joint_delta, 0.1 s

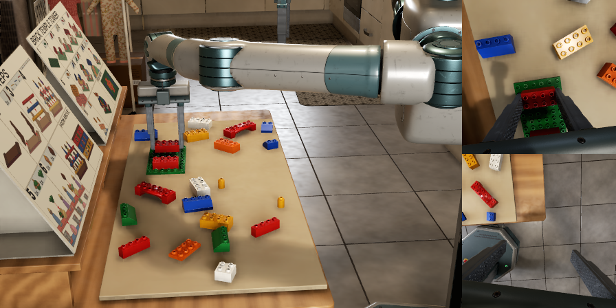R joints -7 121 8 121 117 -75 32, 427 -458 231, 0 0 -100, 0 -100 0, 128. L joints 90 -3 -98 56 -86 83 -20, 701 -85 40, 0 1 -100, -98 -19 0, 62. Torso joints 631. Base. Camera 289 1445 711, 14 -90 -41, -99 -15 -2

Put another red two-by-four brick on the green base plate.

R497501501498501500499500 L491503497504493487501485 B500500500
